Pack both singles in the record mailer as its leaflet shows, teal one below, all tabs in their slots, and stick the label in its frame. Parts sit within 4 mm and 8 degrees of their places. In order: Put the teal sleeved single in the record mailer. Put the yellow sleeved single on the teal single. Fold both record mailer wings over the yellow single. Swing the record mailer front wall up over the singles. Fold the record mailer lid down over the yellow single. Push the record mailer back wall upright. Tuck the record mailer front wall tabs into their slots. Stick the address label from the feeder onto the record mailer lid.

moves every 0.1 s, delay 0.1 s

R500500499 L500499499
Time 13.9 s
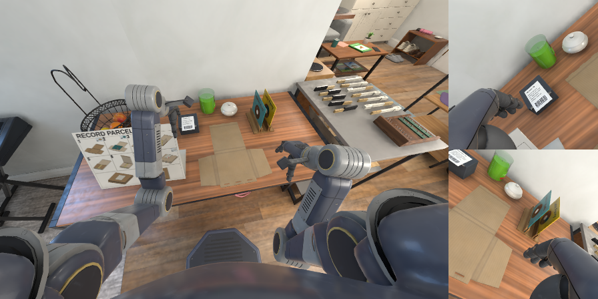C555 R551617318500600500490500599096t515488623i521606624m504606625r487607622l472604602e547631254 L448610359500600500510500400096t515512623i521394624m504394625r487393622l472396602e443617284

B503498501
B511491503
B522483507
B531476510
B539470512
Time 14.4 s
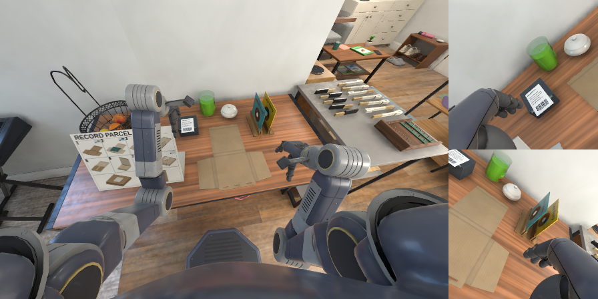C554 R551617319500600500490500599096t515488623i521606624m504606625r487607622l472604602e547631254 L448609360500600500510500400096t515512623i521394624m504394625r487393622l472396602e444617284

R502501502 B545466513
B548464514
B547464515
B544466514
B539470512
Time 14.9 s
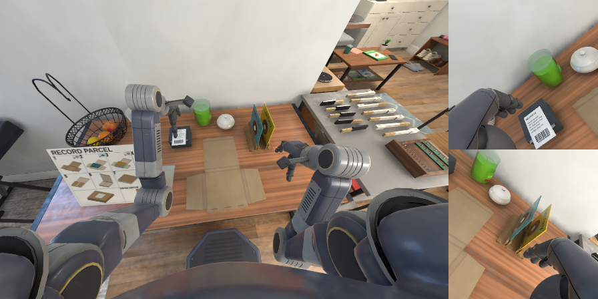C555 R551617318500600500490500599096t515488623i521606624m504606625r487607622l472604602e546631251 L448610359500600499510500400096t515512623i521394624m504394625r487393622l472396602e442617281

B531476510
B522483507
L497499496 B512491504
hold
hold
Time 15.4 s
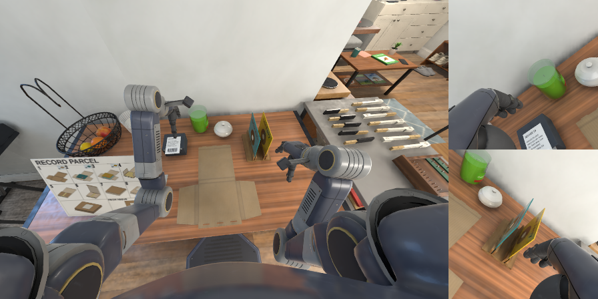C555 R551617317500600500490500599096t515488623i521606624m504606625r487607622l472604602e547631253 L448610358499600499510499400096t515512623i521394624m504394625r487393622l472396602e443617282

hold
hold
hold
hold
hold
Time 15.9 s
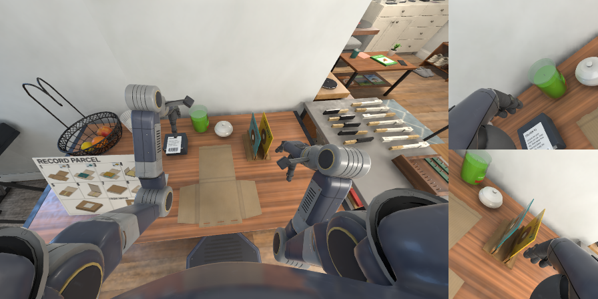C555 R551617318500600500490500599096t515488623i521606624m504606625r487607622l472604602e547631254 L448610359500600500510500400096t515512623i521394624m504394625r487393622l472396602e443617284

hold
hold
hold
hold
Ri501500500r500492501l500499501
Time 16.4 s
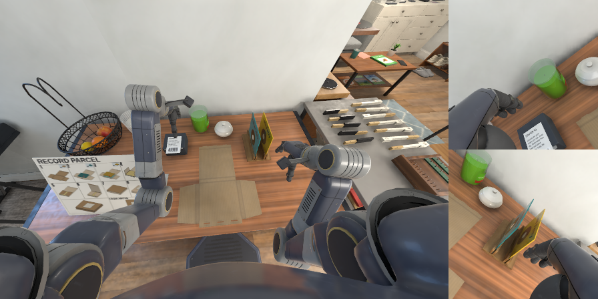C555 R551617318500600500490500599096t515488623i521606624m504606625r487607622l472604602e547631255 L448610359500600500510500400096t515512623i521394624m504394625r487393622l472396602e444617284

Ri502500500m501500500r500462496l502480507
Rm502500500r502437471l505448498
Ri502500500m502500500r502447450l507438471
Rr502474452l505459452
Rr501496473l502486462
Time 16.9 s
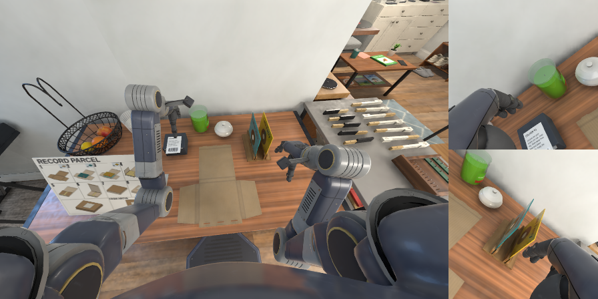C555 R551617318500600500490500599096t515488623i524605624m506606625r489541583l478543589e547631255 L448610359500600500510500400096t515512623i521394624m504394625r487393622l472396602e443617284

Rl500500483
hold
Rr500500499l500501498 Lm500501500
Rr500500499 Li498500500m500515500r500508501l500501501
Li496500500m500547485r500538496l502520507
Rl501500499 Li495500500m501555465r502563471l505552498
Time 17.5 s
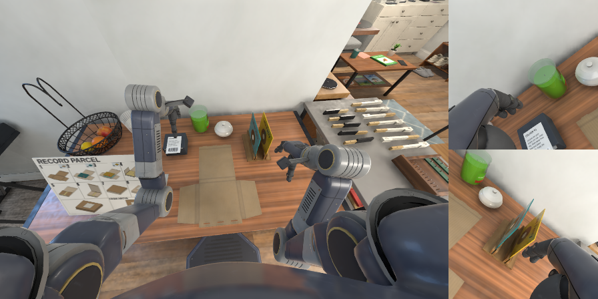C555 R551617318500600500490500599096t515488623i524605624m506606625r490540567l478539560e547631255 L448610359500600500510500400096t515512623i521394624m504398625r487395622l472396602e443617284

Lm502541453r502553450l507562471
Li498500500m502517464r502526452l505541452
Lm501505483r501505473l502514462
Ll500500483
Lm500501499
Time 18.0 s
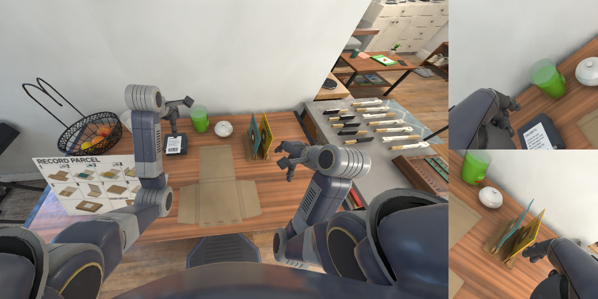C555 R551617318500600500490500599096t515488623i524605624m506606625r490540566l479539560e547631255 L448610359500600500510500400072t515512623i516395624m506456576r490460569l478462565e443617284

R499500505500504500500t500508501i500489501m500492500 L501506490501503500500t500492501i500508501r500499499l501499498
R496501516500512500500t500512501i500485501m500488500 L502519474503509499500t500488501i500511501r500499499
R494502523500517500500t500512501i500487500m500488500 L502528462504513499500t500487501i500513501
R494501525501518500500t500512500i500489500m500488500 L502530459505514500500t500489497i499513491l500500499
R494502525501518500500t500513500i500488500m500488500 L503530459505514501500t500489491i500514486
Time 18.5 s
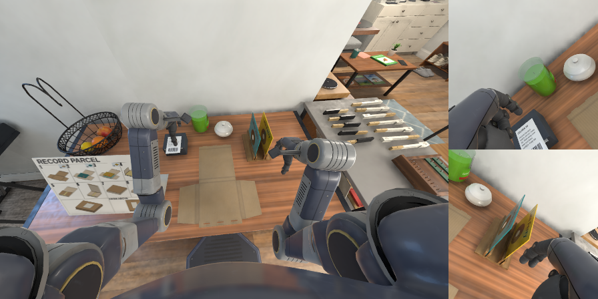C555 R550618324500600499505501600079t515499624i524591625m506595625r490540566l479539560e547631258 L449617349501600503498503400054t515501624i516406625m506457575r490460566l479461560e443624271

R494502526500518499500t500513500i500488500m500488500 L504530460504514501500t501487483i501512484
R495502526500518499500t500512500i500488500m500488500 L503530460504514502500i500503492
R495502526501518500500t500511500i500489500m500488500 L502530460504515502500t500496492i501503496
R495502525501518500500t500510500i500495500m500488500 L502530460503515502500t499499500i500501500
R494502525500518500500t500508500i500496500m500495500 L501529461502516503500t499492500i501509497m500500497r500500498l500500498
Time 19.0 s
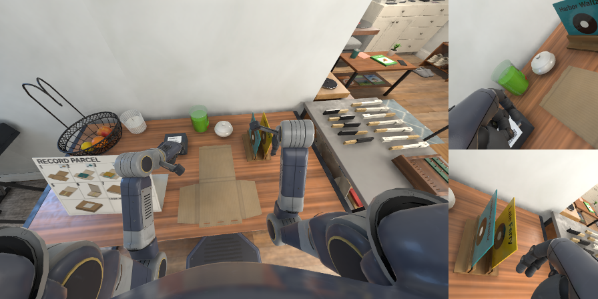C555 R547619340500600500539500592043t515517624i524573626m506576625r490540566l479539560e544629269 L451634328500599512470512405030t516485608i516422609m506457575r490460566l479461560e445631235

R494503525500518500500t500503500m500496500 L500528463502517503500t500498499i500501499m500500499r500500499l501500500
R495503525501517500500 L499526465501517502500t501491496i501507497m500500498r500500498l500500498
R495502525501517500500t501508498i499494499m500494498r500500498l500500498 L497524468500517502500t500502498i499496500m500500501r500500501l500500501
R494502525500518500500t500501500i500499500m500499500r500500499l500501500 L496523471499517501500
R495502526500518500500i500501500m500501500r500500501l500500501 L495521473498517500500
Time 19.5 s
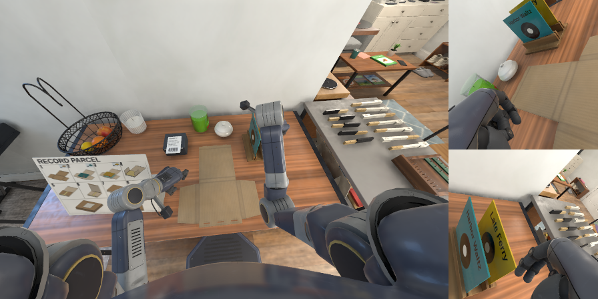C555 R543621354500600500568500573028t515525624i524568625m506568625r490540566l479539559e539624281 L451649308500599515442512420020t516478606i517428606m506457573r490460565l479461558e450625211

R495502526501518499500r500500501l500500501 L494519475497517500500i500499501m500500501
R495502525501518499500 L494519476496517500500t500501500
R495502525500518500500 L494518478496517499500
R495501525500518500500 L493516480496517499500
R494501525501518500500 L492516481496516498500
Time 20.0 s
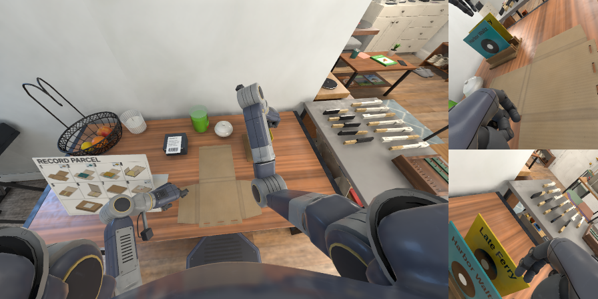C555 R540623369500600499589500545029t515525624i524569625m506569625r490540566l479539560e532615294 L448660295505599510419509442027t516482606i516424608m506457574r490460566l478461560e451624208

R494502525501518500500 L493512485496512498500
R495503525501518500500 L497505493498506499500
R497508520501514500500
R499516512500509500500 L501499499
R500517505
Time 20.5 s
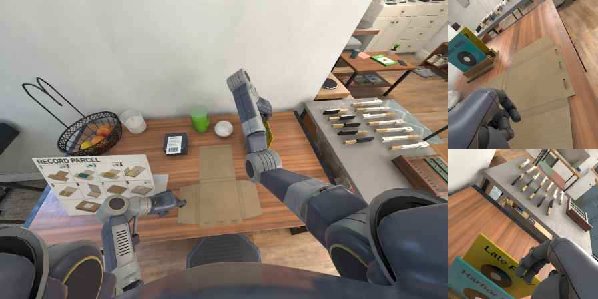C555 R537625383501600500599499514029t515525624i524569625m506569625r490540566l478539560e527600307 L445665288508600504410509457027t516482606i516424608m506457574r490460566l478461560e450626212

R500508501501501501500
hold
hold
hold
hold
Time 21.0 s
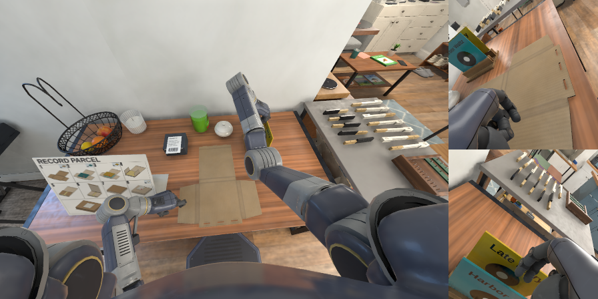C555 R537630384500600500600500510029t515525624i524569625m506569625r490540566l478539560e527599308 L445665288508600504410509457027t516482606i516424608m506457574r490460566l478461560e450626212

hold
R501499498
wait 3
R501508498t500506500i500495500m500495500
R502517497
R502518498t500506500i500495500
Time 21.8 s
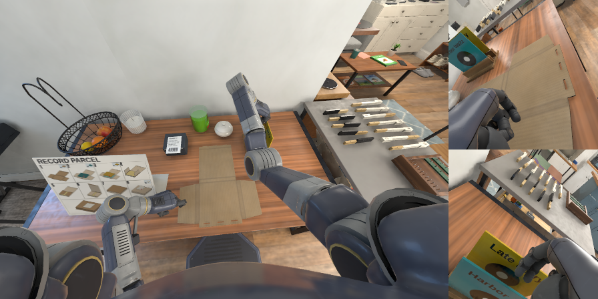C555 R537631384500600500600500510027t515526624i524568625m506568625r490540566l478539560e527600307 L445665288508600504410509457027t516482606i516424608m506457574r490460566l478461560e450626212

R501515499t500505500i500495500m500495500
R500510499t500504500i500495500
R500506499t500504500i500495500m500495500
Rt500505500i500495500m500495500
Rt500505500i500495500m500495500
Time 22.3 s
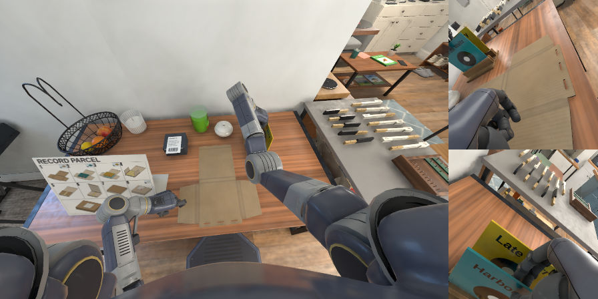C555 R537638384500600500600500510011t515534625i524560626m506560625r490540566l478539560e527602305 L445665288508600504410509457027t516482606i516424608m506457574r490460566l478461560e450626212

Rt500505500i500494500m500495500
Rt500505500i500494500m500495500
Rt499500500i500496500m500495500
Rt500506498i499497499m500499499
Rt501514494i498495497m500496497r500500497l500500498
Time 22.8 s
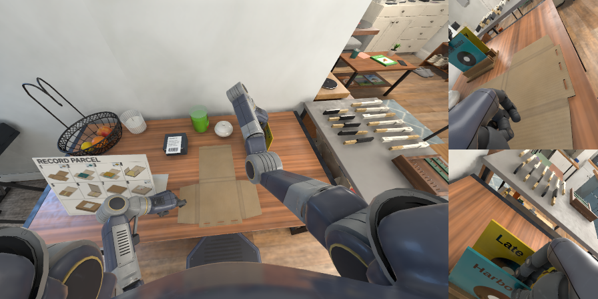C555 R537638384500600500600500510001t515538625i524553626m506554626r490540566l478539560e527602306 L445665288508600504410509457027t516482606i516424608m506457574r490460566l478461560e450626212

Rt502522491i497492496m500494496l501500497
R501500499i498490495m499492495r500500497
Rm499491495r500500497l501501497
Rr500500497
Ri497490496r500500497l500500498
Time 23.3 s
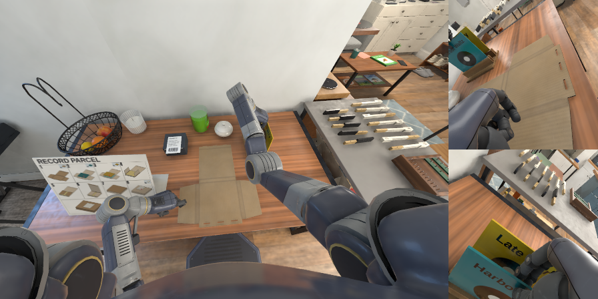C555 R538639384500600500600500510000t515540624i525553625m506554625r490540562l479540556e527602305 L445665288508600504410509457027t516482606i516424608m506457574r490460566l478461560e450626212

Rm499492496r500500497l500500498
R500499499
R500497499r500501497l500501498
R500486499
R500473498
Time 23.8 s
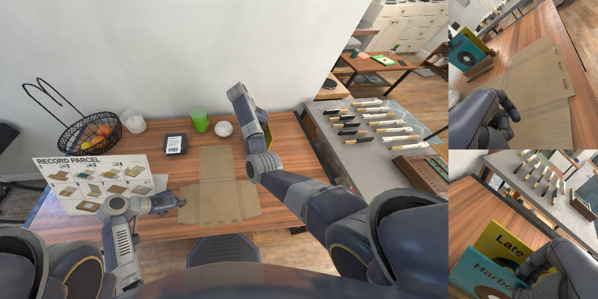C555 R537638384500600500600500510000t515540624i524553625m506554625r490541558l478540553e527602305 L445665288508600504410509457027t516482606i516424608m506457574r490460566l478461560e450626212

R499463497t503519492r500501499l500501499
R496460493
R488472479
R478488465r499501499l500500499e484514482
R474498459499499500500e469516470
